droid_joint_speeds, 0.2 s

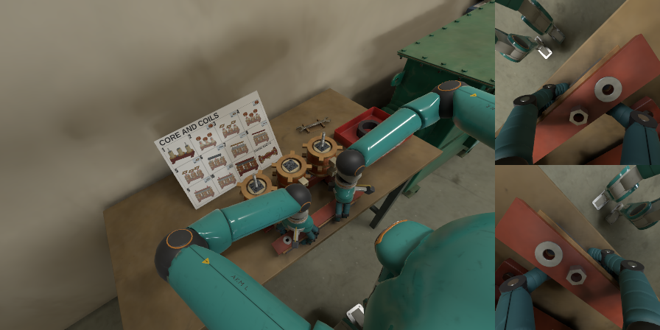R joints 83 49 -83 117 73 -78 -50, 365 -100 17, -4 -1 -100, -74 67 2, 50, tips 0 -35 145, 12 23 146, -12 43 146. L joints 92 46 -93 115 78 -70 -46, 362 85 17, -5 1 -100, 72 69 -3, 51, tips 0 38 145, 12 -20 146, -12 -41 147. Torso joints 451. Base. Camera 153 271 755, 60 -22 -77, -52 -84 -16

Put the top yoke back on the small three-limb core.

[0.02, 0.01, 0.02, 0.02, 0.02, -0.02, 0.04, 0.72, 0.000, 0.000, 0.000, 0.000, 0.000, 0.000, 0.000, 0.000, 0.000, 0.02, 0.02, 0.02, 0.02, 0.02, -0.01, 0.04, 0.71, 0.000, 0.000, 0.000, 0.000, 0.000, 0.000, 0.000, 0.000, 0.000, 0.000, 0.000, 0.000, 0.00]
